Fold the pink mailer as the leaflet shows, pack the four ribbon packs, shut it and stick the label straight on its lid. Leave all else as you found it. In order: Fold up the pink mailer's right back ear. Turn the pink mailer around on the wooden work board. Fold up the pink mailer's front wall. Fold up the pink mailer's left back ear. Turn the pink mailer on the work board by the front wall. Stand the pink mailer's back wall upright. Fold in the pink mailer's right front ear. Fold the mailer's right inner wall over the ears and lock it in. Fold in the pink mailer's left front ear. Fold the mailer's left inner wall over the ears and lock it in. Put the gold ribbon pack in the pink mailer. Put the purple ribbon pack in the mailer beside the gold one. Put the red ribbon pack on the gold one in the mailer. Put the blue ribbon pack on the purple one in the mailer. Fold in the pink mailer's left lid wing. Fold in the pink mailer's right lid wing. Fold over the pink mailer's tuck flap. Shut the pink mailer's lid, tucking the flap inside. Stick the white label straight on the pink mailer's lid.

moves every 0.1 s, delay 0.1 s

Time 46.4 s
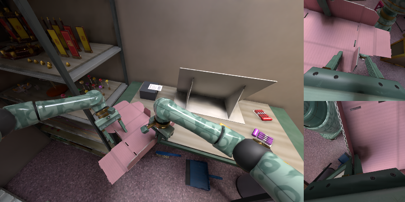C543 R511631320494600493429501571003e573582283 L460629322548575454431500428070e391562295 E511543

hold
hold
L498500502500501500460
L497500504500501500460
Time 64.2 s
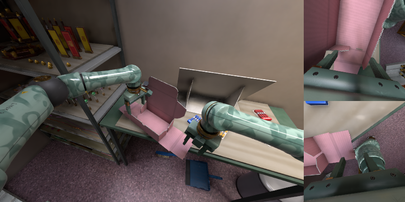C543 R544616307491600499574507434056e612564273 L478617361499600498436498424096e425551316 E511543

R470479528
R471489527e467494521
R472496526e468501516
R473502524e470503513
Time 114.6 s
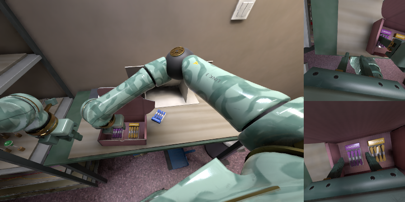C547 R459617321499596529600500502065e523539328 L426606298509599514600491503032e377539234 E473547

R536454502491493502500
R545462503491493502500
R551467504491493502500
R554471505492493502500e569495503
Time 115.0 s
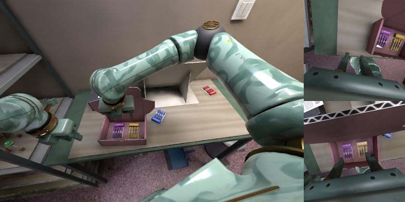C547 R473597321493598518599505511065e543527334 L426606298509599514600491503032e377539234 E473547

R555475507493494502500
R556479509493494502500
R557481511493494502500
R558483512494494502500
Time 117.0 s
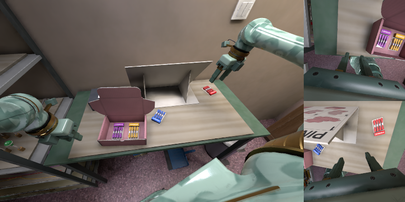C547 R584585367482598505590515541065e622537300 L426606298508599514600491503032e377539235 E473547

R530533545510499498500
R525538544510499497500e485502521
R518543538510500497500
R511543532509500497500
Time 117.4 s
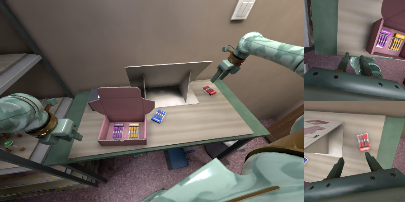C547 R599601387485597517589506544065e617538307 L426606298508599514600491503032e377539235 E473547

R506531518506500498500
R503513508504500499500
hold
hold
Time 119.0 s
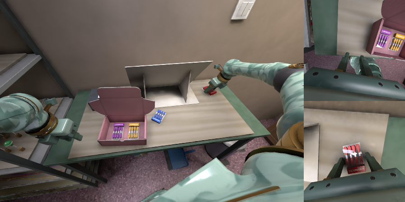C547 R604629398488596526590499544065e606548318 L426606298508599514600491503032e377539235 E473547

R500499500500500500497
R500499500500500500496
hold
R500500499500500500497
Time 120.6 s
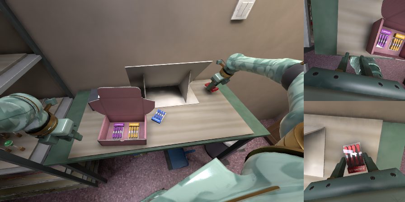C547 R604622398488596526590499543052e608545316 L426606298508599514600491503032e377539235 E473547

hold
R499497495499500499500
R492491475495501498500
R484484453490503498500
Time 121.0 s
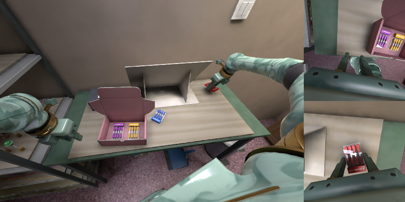C547 R603621396489596525590499543052e609544315 L426606298508599514600491503032e377539234 E473547

R477480443488504497500
R471480443487504496500
R465480448487504496500
R461479451488504497500
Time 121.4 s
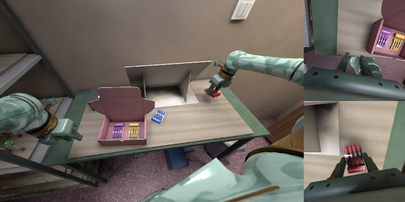C547 R592613374494599509593502538052e619540305 L426606298508599514600491503032e377539235 E473547

R459478453489504497500
R458477455490504497500
R455477458491504497500
R453477461493504497500
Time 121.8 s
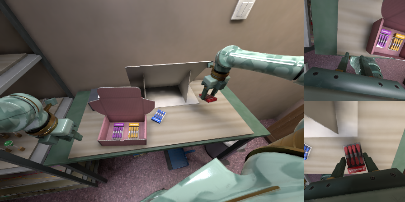C547 R574604355499600496595502531052e620539303 L426606298508599514600491503032e377539235 E473547

R451478463494504497500e487492518
R450478465495504498500e482489523
R449479467497504498500e478487525
R448480469499504498500
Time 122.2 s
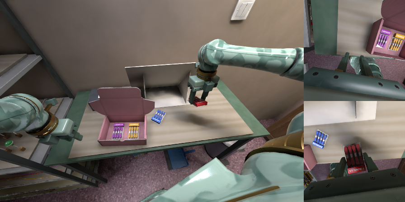C547 R553595340502599489597501525052e615536310 L426607298508599514600491503032e377539235 E473547

R446480470501504499500
R445482471502504500500
R443484474504504500500
R442486476505505500500
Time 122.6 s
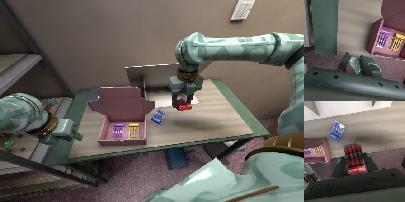C547 R533588329503600491598499520052e601530322 L426607298508599514600491503032e377539235 E473547

R441490478507505501500
R439495480508504501500
R439502482509504502500
R440510485510504502500
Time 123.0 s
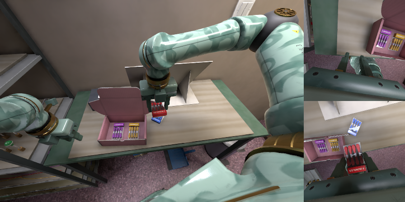C547 R504584320503600503599496513052e576521332 L426607298508599514600491503032e377539235 E473547

R445524490511505503500
R452538496512505503500
R467549502512504503500
R481551505511503504500
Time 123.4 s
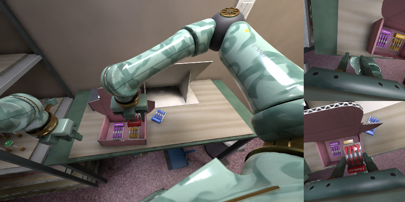C547 R483596317502598520600497505052e547521334 L426607298508599514600491503032e377539235 E473547

R491535504508502503500
R497515501
R499503499501500501500
hold
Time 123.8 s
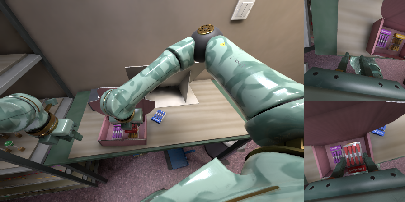C547 R479608319500596529600499502052e538530334 L426607298508599514600491503032e377539235 E473547

hold
hold
R500513505
R500525509500501500500
R501530507
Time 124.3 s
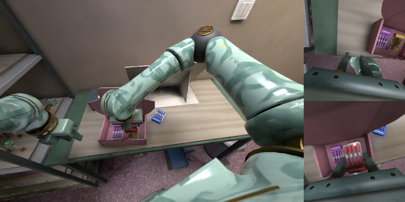C547 R479610320500596529600500503052e538532334 L426607298508599514600491503032e377539235 E473547

R500527502500500501500e501524501
R500521499
R500515499
R500508500
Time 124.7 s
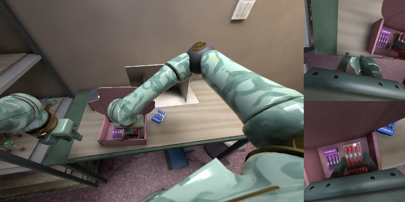C547 R479622321500596529600500502052e539541334 L426606298508599514600491503032e377539234 E473547

hold
hold
hold
R500499499500500500514
hold
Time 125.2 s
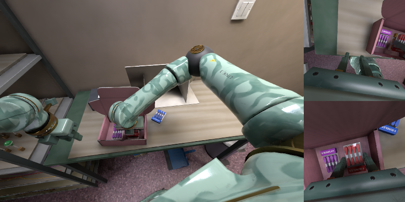C547 R479624321499596529600500502052e538542334 L426606298508599514600491503032e377539234 E473547

hold
hold
R501489500
R501470500
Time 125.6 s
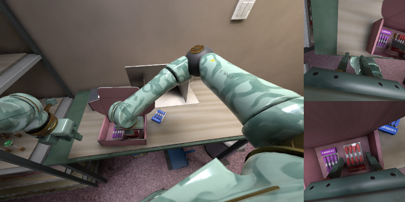C547 R479624321499596529600500502066e538542334 L426606298508599514600491503032e377539234 E473547

R502453500499491497500
R504444498496474493500
R507441497494461491500
R513442497494457491500
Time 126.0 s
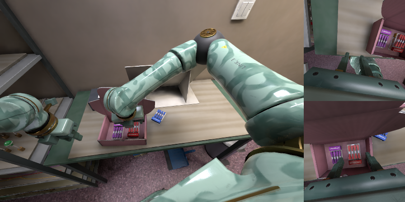C547 R480606321499596526598496519066e542530335 L426606298509599514600491503032e377539235 E473547

R521444497494457492500e535479499
R529448498494456492500e540485498
R539458501494456493500e548494497
R548471506495456495500
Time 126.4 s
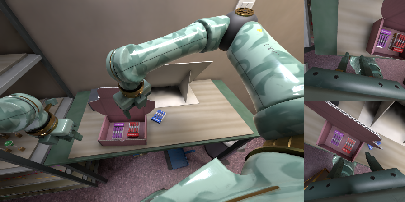C547 R488583320497599517567490574066e557521334 L426606298509599514600491503032e377539235 E473547

R550489515495456496500
R546510524495456497500
R535528531495455498500
R523539534495456499500
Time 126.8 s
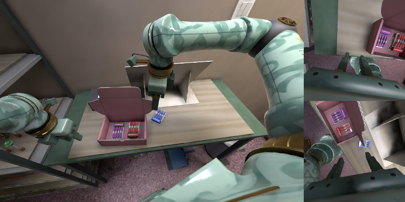C547 R508577326494600507508494599066e581528331 L426606298508599514600491503032e377539235 E473547

R512546534496456501500
R503550532496456502500
R498552527497457503500
R495553520497458505500
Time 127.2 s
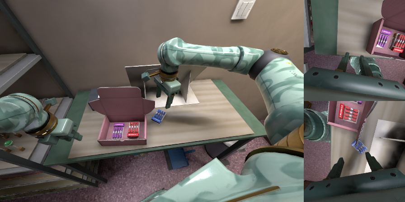C547 R514595340494600495445501584066e588545329 L426606298508599514600491503032e377539234 E473547

R496543511498468505500
R498524504500483503500
R499508501501494501500
hold
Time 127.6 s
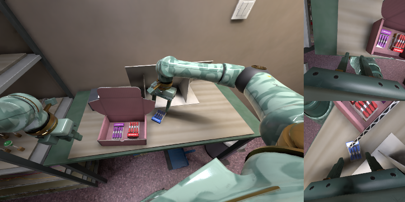C547 R513613345492599488414499551066e585556328 L426606298508599514600491503032e377539234 E473547

hold
hold
R501514499500500500497
R501527498
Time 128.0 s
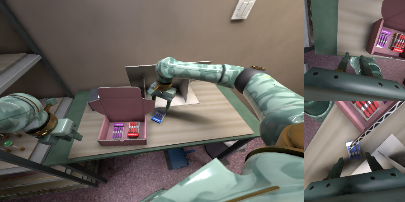C547 R513613346493599489413499550066e585556328 L426606298508599514600491503032e377539234 E473547

R500529498
R499524499
R499521499
R500518499500500500500
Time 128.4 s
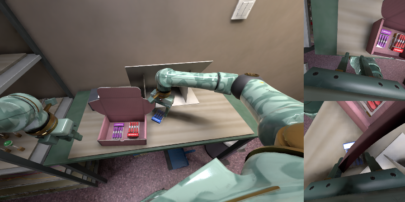C547 R513625345493599489413499549063e584562327 L426606298508599514600491503032e377539234 E473547

R500510499
R500503499
hold
hold
R500499500500500500497
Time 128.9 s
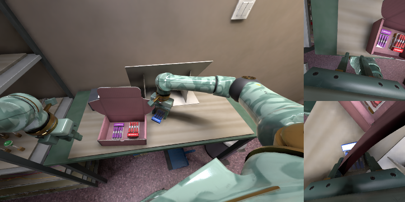C547 R513629345493599488413500549063e583564326 L426606298508599514600491503032e377539234 E473547

R500499500500500500496
hold
R500500499500500500497
hold
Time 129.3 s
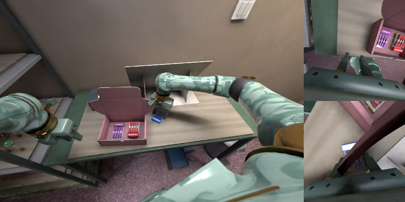C547 R513629345493599488413500549056e583564326 L426606298508599514600491503032e377539234 E473547

R500500499500500500497
hold
R501499500500500500497
R501491500
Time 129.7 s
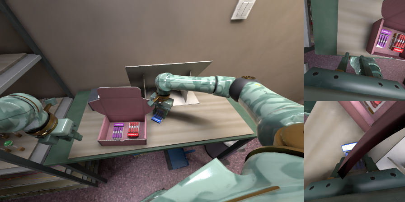C547 R513629345493599488413500549053e583564326 L426606298508599514600491503032e377539234 E473547

R501478500
R500476500500500500496
R500486500500500500509
hold
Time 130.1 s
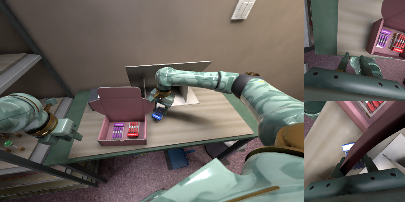C547 R513622345493599489413499549051e584561327 L426606298508599514600491503032e377539235 E473547

R500499499500500500497
R500500499500500500509
hold
hold
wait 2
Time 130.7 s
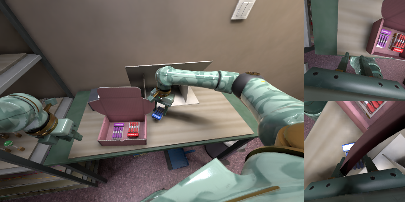C547 R513622345493599488413500549050e584561327 L426606298508599514600491503032e377539234 E473547

hold
hold
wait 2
R506474496501518497500
R512450490501536495500
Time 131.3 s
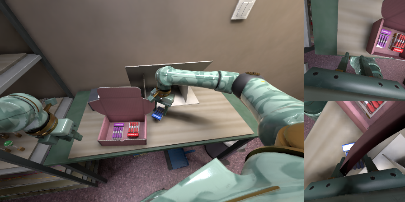C547 R513622345493599488413500549051e584561327 L426606298508599514600491503032e377539234 E473547

R518443481502543495500
R521449472502543495500
R517457462502544495500
R506466455501544496500
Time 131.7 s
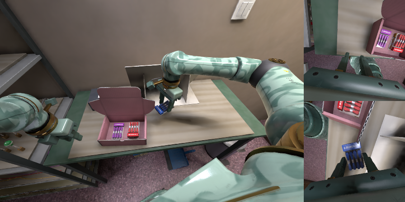C547 R519601338494600496454501589051e593547326 L426606298508599514600491503032e377539234 E473547

R483481457501544498500
R461496464502544498500
R447507475502544499500
R442511484502544500500
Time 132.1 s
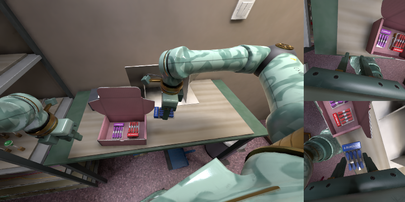C547 R512592321496600502518499598051e585539331 L426606298508599514600491503032e377539235 E473547

R440514491503544501500
R439515495504544502500e431498506
R438516498504544504500
R439518501504544505500
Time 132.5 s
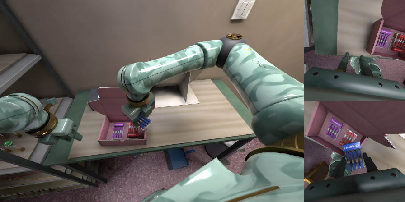C547 R487598316499600509574495567051e555536336 L426606298508599514600491503032e377539235 E473547

R442519503504543505500
R447519504504539505500
R466513503503525504500
R486505501501510503500
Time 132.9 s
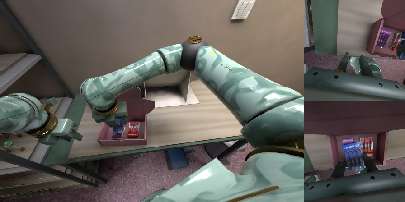C547 R463606317501599515599498511051e529536331 L426606298508599514600491503032e377538235 E473547

R497501501
hold
hold
R500499500501500500500
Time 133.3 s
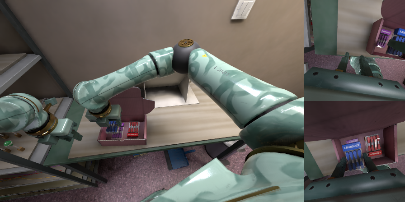C547 R459607318500599516600500502051e526537330 L426606298508599514600491503032e377539234 E473547

hold
hold
R501513504
R501526508
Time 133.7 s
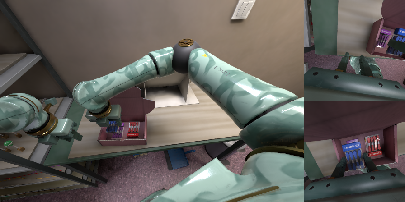C547 R459607318500599517600500502051e526537330 L426606298508599514600491503032e377539234 E473547

R500531506
R500528502
R500523500e501520498
R500516499500500501500
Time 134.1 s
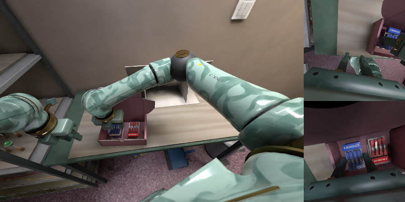C547 R459619321500599517600499502051e526545329 L426606298508599514600491503032e377539234 E473547

R500508500
hold
hold
hold
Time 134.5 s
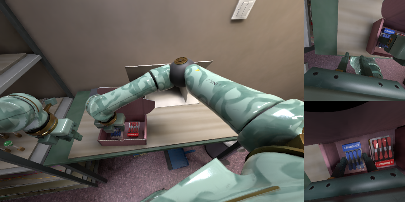C547 R459624321499599517600500502051e526549329 L426606298508599514600491503032e377539234 E473547

Le500508499
Le500521497
R500500499 Le500531495
Le502534495
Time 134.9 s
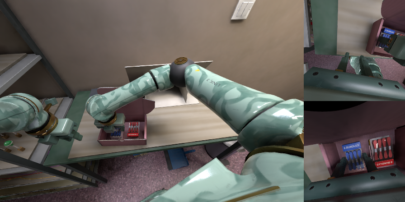C547 R459624321499599517600500502051e526549329 L426606298508599514600491503032e377543234 E473547

Le504534496
Le507533497
Le509534497
Le511534498
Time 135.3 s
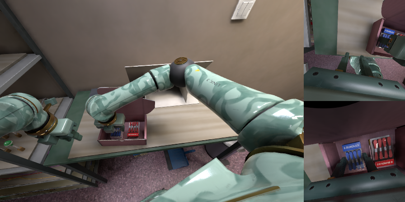C547 R459624321499599517600500502051e526549329 L426606298508599514600491503032e379557232 E473547

Le512533499
L500500499e514532499
L500500499500499500500e514527499
Le509515500
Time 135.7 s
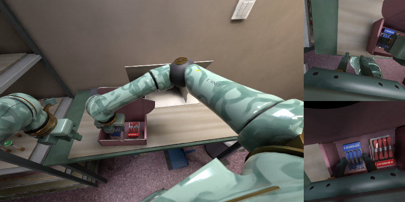C547 R459624321499599517600500502051e526549329 L426606297509599514600491503032e384571231 E473547

hold
hold
R501500500500500500514 L500499505497491498512
R501496500 L500497510495482496500
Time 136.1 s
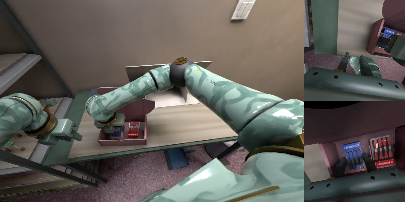C547 R459624321499599517600500502051e526549329 L426606298509599513599491505032e386575231 E473547

R501479500 L501496513494478496500
R502462498500497499500 L501496512494478496500
R510464487499479496500 L501495512494478496500e503492514
R518477476498459494500 L500495512494478496500
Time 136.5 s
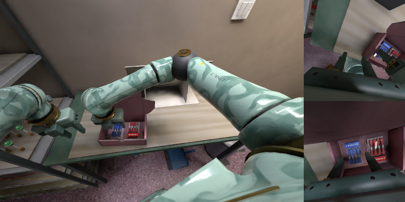C547 R460614320499599517600499508065e527544330 L425605303511599507592487538044e387570237 E473547

R522487475498449493500 L501496512494478495500
R521491479499447493500 L501496513494478495500
R518494484499447493500 L501496513494478496500
R517497488499447493500e513512503 L501496512494478496500
